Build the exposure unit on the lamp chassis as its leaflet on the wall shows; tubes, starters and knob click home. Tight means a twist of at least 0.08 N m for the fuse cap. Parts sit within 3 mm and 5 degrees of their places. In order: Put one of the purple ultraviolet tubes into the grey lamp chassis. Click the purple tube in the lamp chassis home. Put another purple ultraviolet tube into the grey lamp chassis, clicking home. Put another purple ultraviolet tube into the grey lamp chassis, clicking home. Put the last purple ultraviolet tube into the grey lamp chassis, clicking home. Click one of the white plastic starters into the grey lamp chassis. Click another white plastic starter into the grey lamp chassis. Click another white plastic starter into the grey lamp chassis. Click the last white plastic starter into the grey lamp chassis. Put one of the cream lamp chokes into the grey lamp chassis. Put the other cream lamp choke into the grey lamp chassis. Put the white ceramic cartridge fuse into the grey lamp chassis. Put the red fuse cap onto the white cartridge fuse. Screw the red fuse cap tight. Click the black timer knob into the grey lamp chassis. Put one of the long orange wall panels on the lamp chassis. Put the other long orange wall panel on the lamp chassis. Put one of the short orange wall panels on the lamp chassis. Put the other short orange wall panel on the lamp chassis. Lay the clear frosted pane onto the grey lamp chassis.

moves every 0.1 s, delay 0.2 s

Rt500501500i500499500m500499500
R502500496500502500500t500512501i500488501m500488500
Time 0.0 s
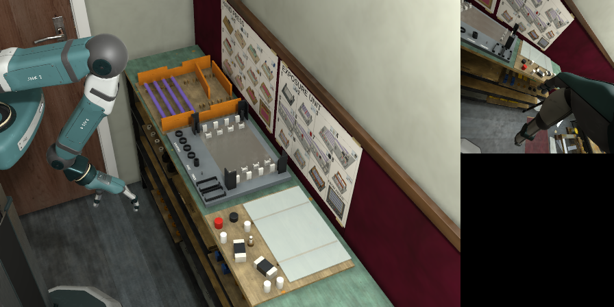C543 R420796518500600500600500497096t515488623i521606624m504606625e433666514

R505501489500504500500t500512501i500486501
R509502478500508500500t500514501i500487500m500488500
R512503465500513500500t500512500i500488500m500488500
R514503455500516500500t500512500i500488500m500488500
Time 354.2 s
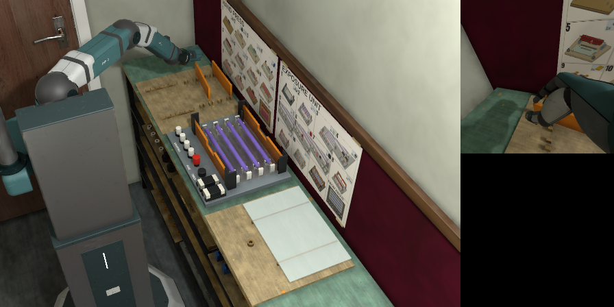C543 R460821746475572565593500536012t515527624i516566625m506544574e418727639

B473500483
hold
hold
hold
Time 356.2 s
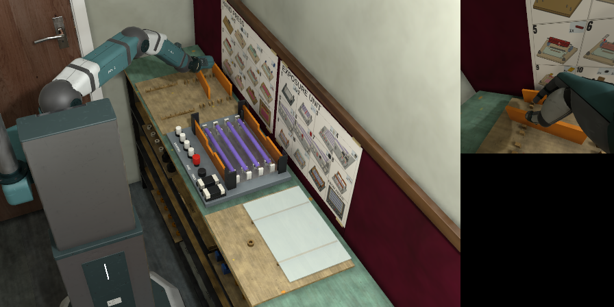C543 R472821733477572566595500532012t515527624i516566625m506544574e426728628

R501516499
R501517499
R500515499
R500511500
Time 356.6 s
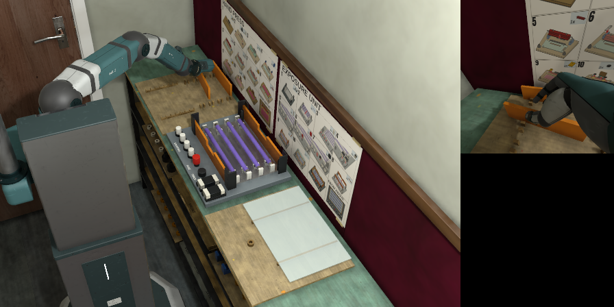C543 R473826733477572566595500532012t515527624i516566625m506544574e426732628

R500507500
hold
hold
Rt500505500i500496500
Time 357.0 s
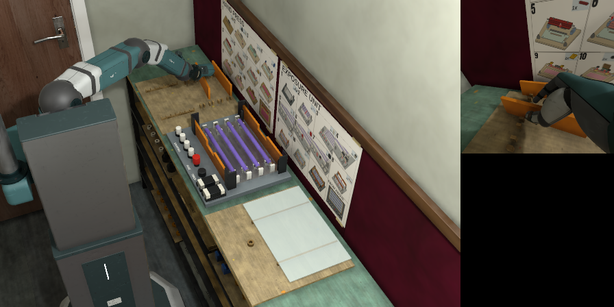C543 R473831733477572566595500532012t515527624i516566625m506544574e426738628

hold
Ri500496500
Rt500504500i500496500
Rt500504500i500496500
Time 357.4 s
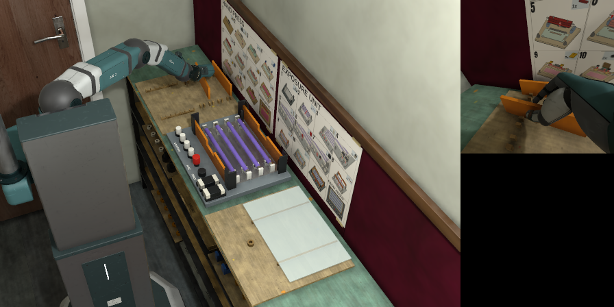C543 R473831733478572566595500532008t515531624i516563625m506544574e426738628

Rt500504500i501495500
Rt500504500i501495500
Rt500504500i501495500
Rt500501499i500498499
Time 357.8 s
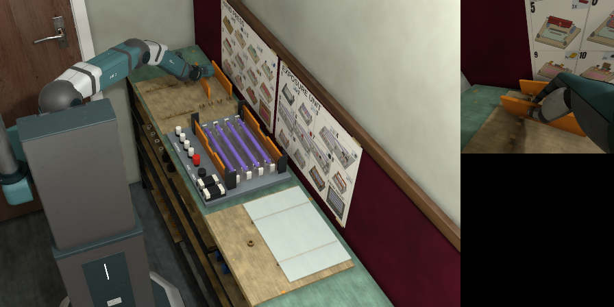C543 R473831733478572566595500532001t516535624i516558625m506544574e426738628

Rt500505498i500495498m500500498
Rt500508497i501493497m500500497
Rm500500497
Ri501493498m500500497
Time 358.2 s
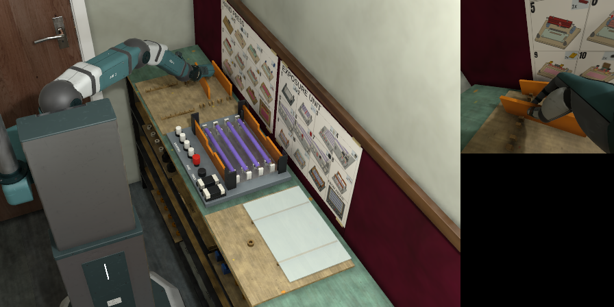C543 R473831733478572566595500532000t515536624i516556625m506544574e426738628

Rt501507498m500500497
Rm500500497
Rm500500497
hold
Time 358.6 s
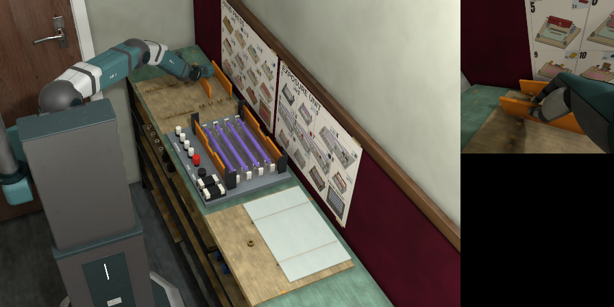C543 R473831733478572566595500532000t515537624i516555625m507544569e426738628

R500496500m500500497
R500490499
R501480496500500500500m500500497
R503470491500501500500
R507467481500502500500
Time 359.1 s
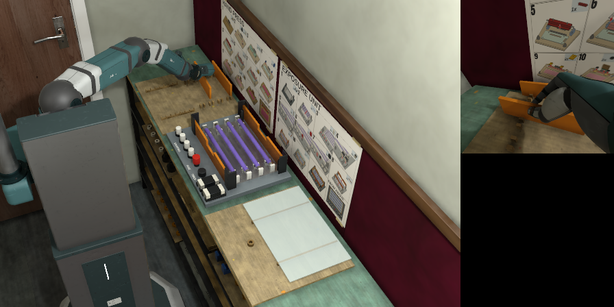C543 R473829733478572566595500532000t515537624i516555625m507544566e426736628

R511471469500503500500m500501499
R515479459500505500500
R517486453500506500500
R518492450500507500500
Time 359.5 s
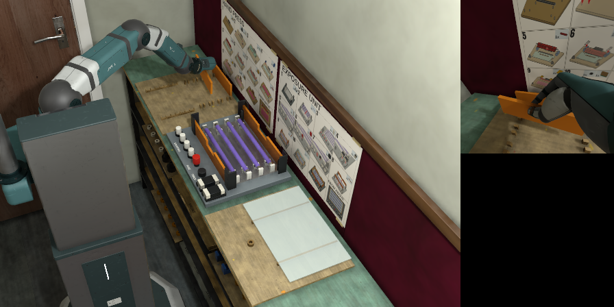C543 R476817725480572567596500529000t515537624i516555625m507544564e428718626

R518494448500507500500
R518494448500507500500
R519494447500508500500
R519495447500508500500
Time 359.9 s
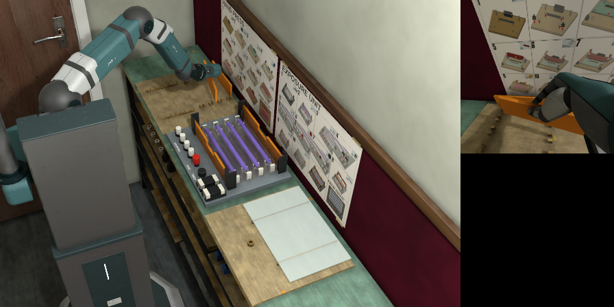C543 R483812704487571569598499520000t515537624i516555625m507545563e433704619

R520495447500509500500
R520494448500509500500
R519494447500509500500
R519495447500509500500
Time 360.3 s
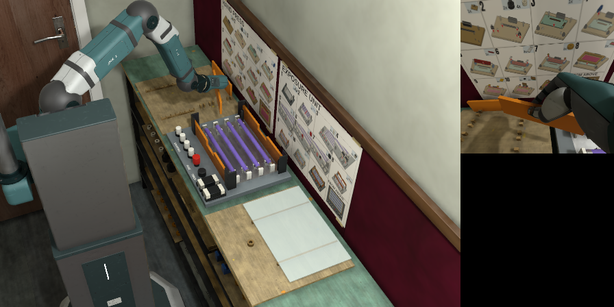C543 R491809682495571570600499508000t515537624i516555625m507545563e439696611

R520494447501510500500
R520494447501510500500
R519494447500510500500
R519494447500510499500
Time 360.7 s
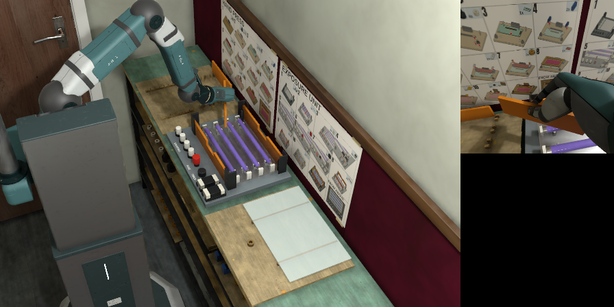C543 R499807660505570571600499495000t515537624i516555625m507545563e444690602

R519494447500511499500
R519494447500511500500
R520494448500511500500
R519494447500511499500
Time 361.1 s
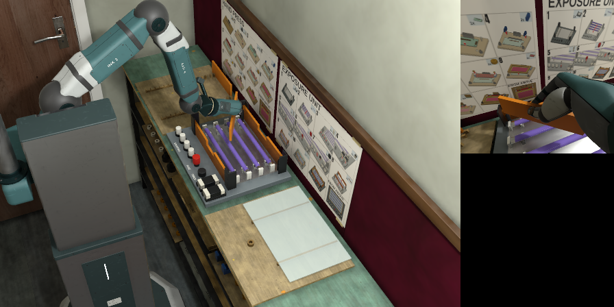C543 R508804638516570570598498480000t515537624i516555625m507545563e449686592

R519494447500511499500
R519494447501511499500
R519494447501512500500
R519494448500511500500
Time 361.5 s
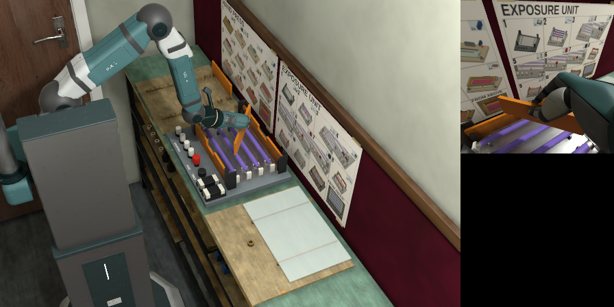C543 R516801616527569567593498464000t515537624i516555625m507545563e452683580

R518494450500510499500
R515495458500509499500
R511496469500506500500
R506498482500504500500
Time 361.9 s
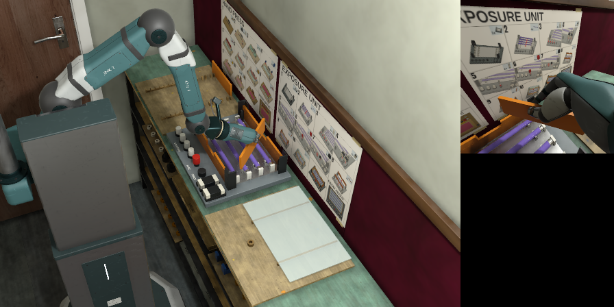C543 R524799595538568562587497450000t515537624i516555625m507545563e455681569

R502499492
hold
R500500499499500500500
R500500499
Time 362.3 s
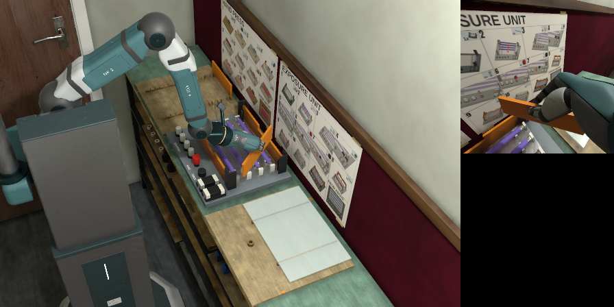C543 R527798587542568560583498444000t515537624i516555625m507545563e455681565

hold
hold
hold
B502500500
B507500500
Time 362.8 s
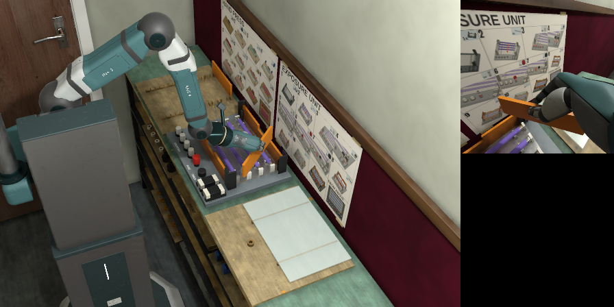C543 R527798586542569559583497445000t515537624i516555625m507545563e455680565

B515500502
B524500504
B532500507
B540501508
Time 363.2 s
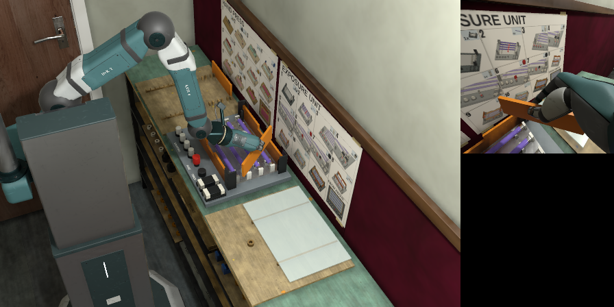C543 R526798588542568559583497444000t515537624i516555625m507545563e454680567

B547501509
B553501507
B558501507
B563501507
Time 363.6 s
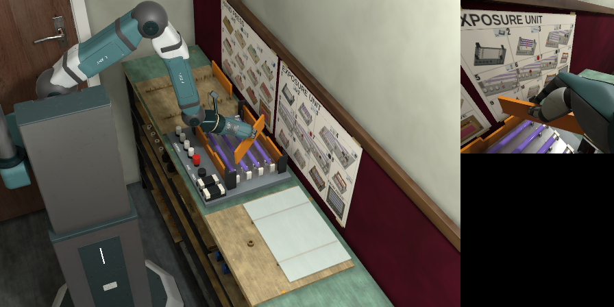C543 R520798604542568560583497445000t515537624i516555625m507545563e448680583

B567501507
B570501506
B572501506
B573501505
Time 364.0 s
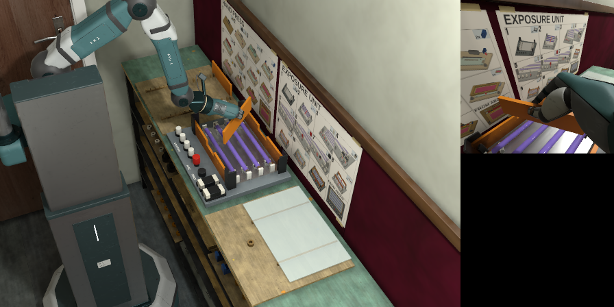C543 R509798631541568560584497446000t515537624i516555625m507545563e437680608

B573501505
B572501504
B570501504
B567501503
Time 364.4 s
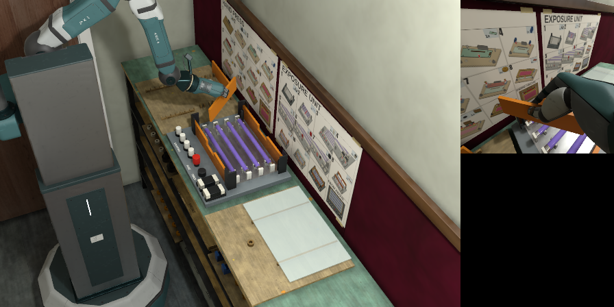C543 R496798661540569561585497448000t515537624i516555625m507545563e424680637

B564501503
B559501502
B553501502
B547501501
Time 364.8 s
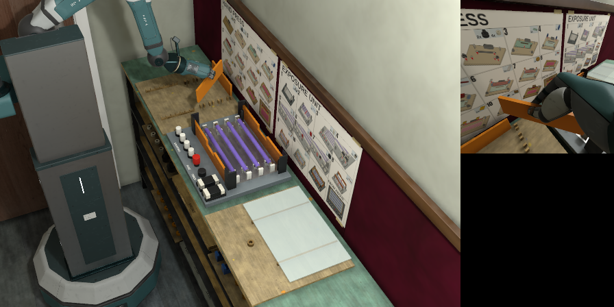C543 R483798689539569562586497449000t515537624i516555625m507545563e412680664

B540501501
B533501500
B525500499
Rt502506498i501493497 B516500499
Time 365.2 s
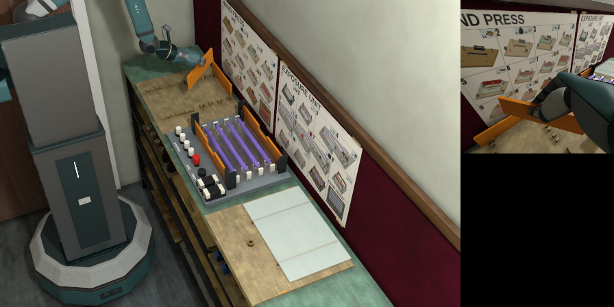C543 R473798709538569562586497450000t515537624i516555625m507545563e403680683

B507500500
B502500497
B500500488
B500500474
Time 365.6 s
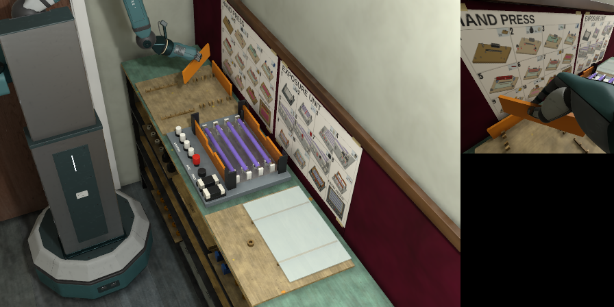C543 R470798716539569562586497449000t516536624i516555625m507545563e400680690

R500500500 B500500461
B500500449
B500500440
R500500499 B500500432
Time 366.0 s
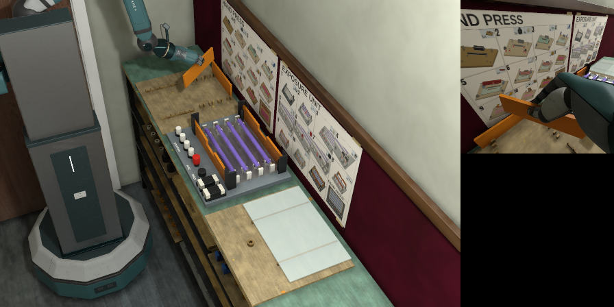C543 R474798706543569559583497444000t516536624i516555625m507545563e402681686

B500500426
B500500422
B500500421
B500500422
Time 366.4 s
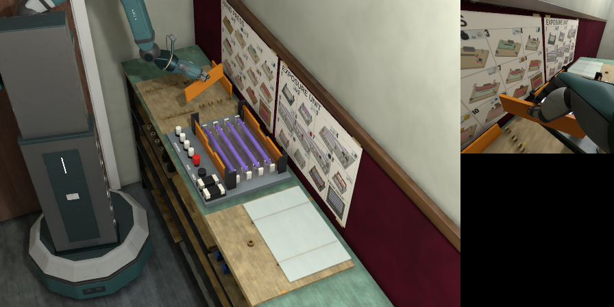C543 R480798679553569549570497429000t516536624i516555625m507545563e405681673

B500500426
B500500432
B500500439
B500500448
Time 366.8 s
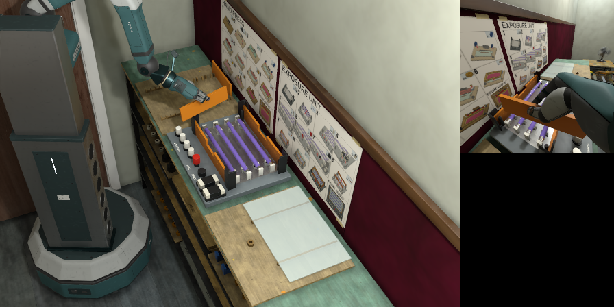C543 R481798646563569536552497415000t516536624i516555625m507545563e406681657

R500499500 B500500459
B500500472
R500500501 B500500485
R500500501
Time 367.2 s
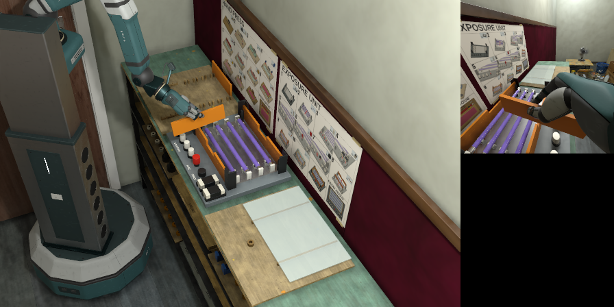C543 R476798624568569526538497408000t516536624i516555625m507545563e405681646

R500500501
hold
hold
hold
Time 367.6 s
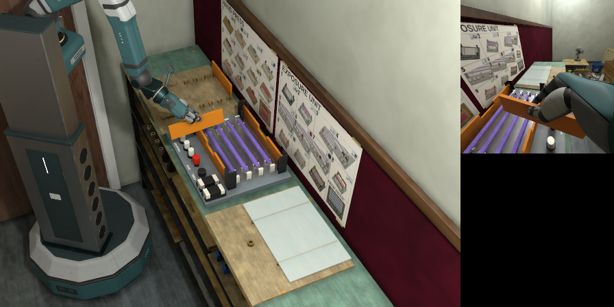C543 R476798620569569524536497407000t516536624i516555625m507545563e404681644

R506500496
R513500492
R523501486
R532500480499500501500
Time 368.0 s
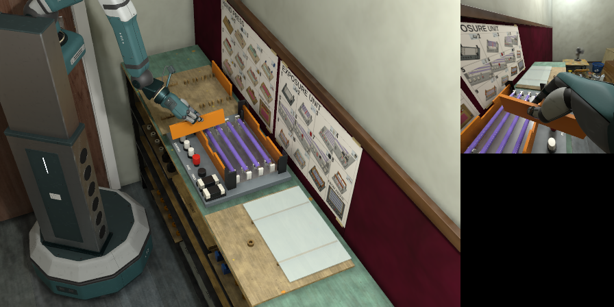C543 R477798619569569524536497407000t516536624i516555625m507545563e405681644

R538501475
R541501472
R542501471499501500500
R541500471
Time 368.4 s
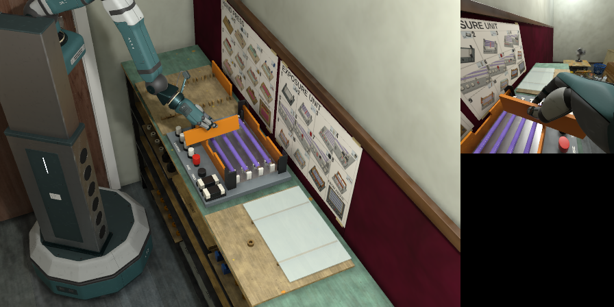C543 R491799611568570524536497407000t516536624i516555625m507545563e407686642

R541501470498500501500
R541502470t500507498
R538505472
R533509476
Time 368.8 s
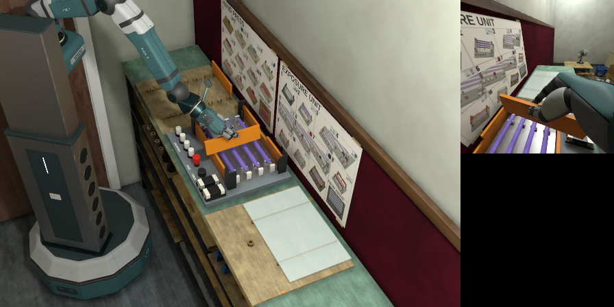C543 R510799599567571522536496407000t516536624i516555625m507545563e411696639

R524514481499500500500
R516518487
R508517493
R502513496
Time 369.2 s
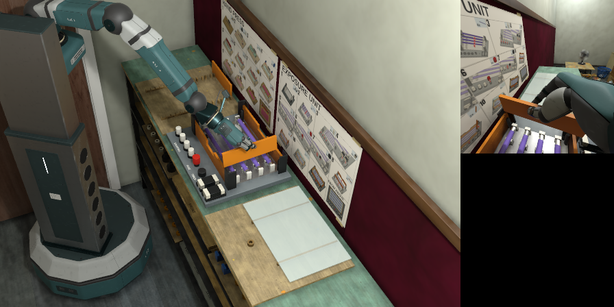C543 R523804591567571522535495407000t515536624i516555625m507545563e415712637

R499506498
hold
hold
R500500500
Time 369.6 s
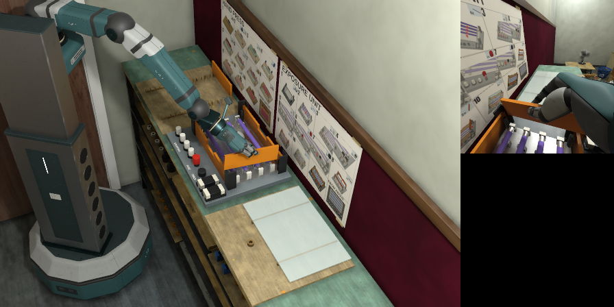C543 R524809589567571521535495407000t515536624i516555625m507545563e416719636

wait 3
R497494502
R493488505
R484484512501500499500
R473484519501501498500
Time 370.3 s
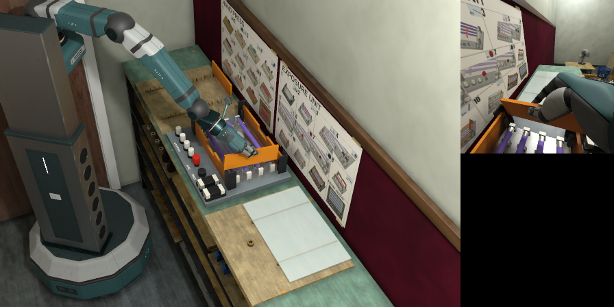C543 R523808590567571521535495407000t515537624i516555625m507545563e416718636

R464487526501501497500
R457492531502500497500
R455496534502500498500
R454497535502500498500
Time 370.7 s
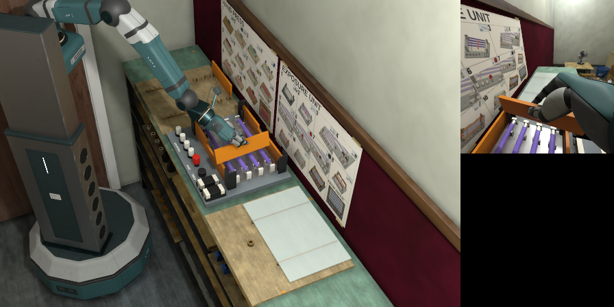C543 R513802596569569521534495406000t515537624i516555625m507545563e413703638

R455496535502500497500
R455496535502500497500
R457497533502500497500
R460497531502500498500
